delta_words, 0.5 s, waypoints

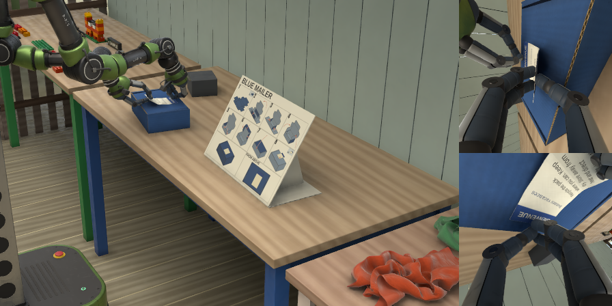R -203 895 2472, -10 82 56, -83 -37 40, 0, tips 0 -6 144, 12 3 146, -12 3 146. L -305 894 2436, 82 46 32, -43 89 -17, 0, tips 0 6 144, 12 -6 146, -12 -6 146. Base. Camera 995, 0 42 91, 100 0 0

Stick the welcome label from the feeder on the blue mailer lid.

R left 2 down 7 tipaway 0t500501500i500499500m500499500 L near 1 tipaway 0t500488495i500510495m500513494
